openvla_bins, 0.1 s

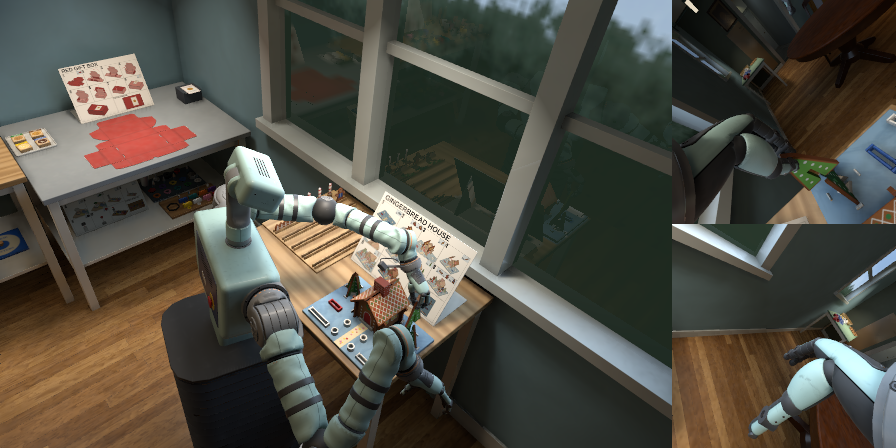R 208 412 1120, -5 77 64, 93 26 -24, 81, tips 13 -10 103, 18 89 104, 3 90 105. L 244 244 1450, -2 80 60, -64 -47 61, 3, tips 12 -31 105, 18 -47 106, 4 -47 107. Base. Camera 1297, 5 -77 -64

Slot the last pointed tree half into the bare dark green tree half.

128 128 128 128 128 128 255 128 128 128 128 128 128 128 128 128 128 135 133 128 128 128 0 128 128 128 128 128 128 128 128 128 128 128 128
